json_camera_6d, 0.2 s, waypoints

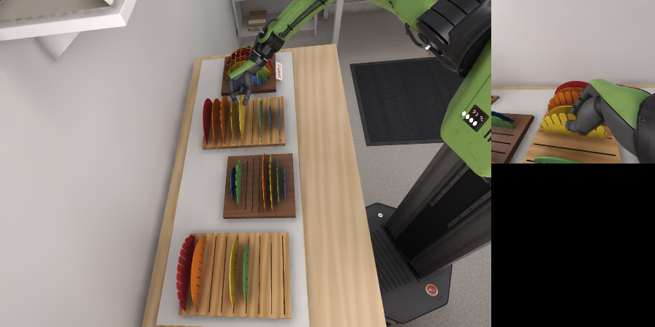R -17 -211 1004, 3 95 31, -97 -5 23, 4, tips 15 33 124, 16 61 126, 6 43 74, -10 40 66. Base. Camera 843, -15 -52 -84
{"arm": {"position": [-0.017, -0.211, 1.004], "rotation": [-0.238, 0.304, -0.922, -0.971, -0.048, 0.235], "gripper": 0.004, "thumb": [0.015, 0.033, 0.124], "index": [0.016, 0.061, 0.126], "middle": [0.006, 0.043, 0.074], "ring": [-0.010, 0.040, 0.066]}, "base": [0.000, 0.000, 0.000]}

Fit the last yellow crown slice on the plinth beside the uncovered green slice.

{"arm": {"position": [-0.017, -0.212, 1.003], "rotation": [-0.238, 0.308, -0.921, -0.971, -0.048, 0.235], "gripper": 0.004, "thumb": [0.015, 0.034, 0.124], "index": [0.015, 0.061, 0.125], "middle": [0.006, 0.043, 0.074], "ring": [-0.010, 0.040, 0.066]}, "base": [0.000, 0.000, -0.001]}
